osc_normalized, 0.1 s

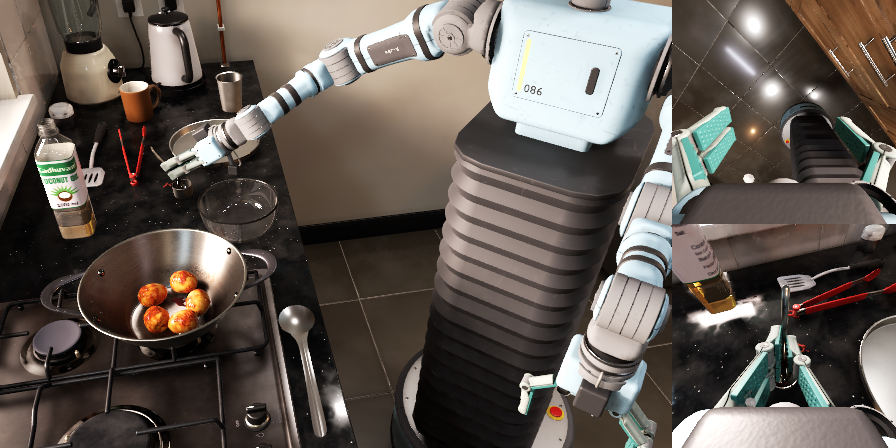R 324 -751 70, 41 -74 -54, -89 -45 -7, 5. L 552 211 117, 0 0 -100, 0 -100 0, 120. Camera 1098 182 793, -67 -42 -61, -54 84 1

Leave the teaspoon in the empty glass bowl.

[0.005, 0.001, -0.009, 0.032, 0.034, 0.015, 1.00, 0.000, 0.000, 0.000, 0.000, 0.000, 0.000, -1.00]
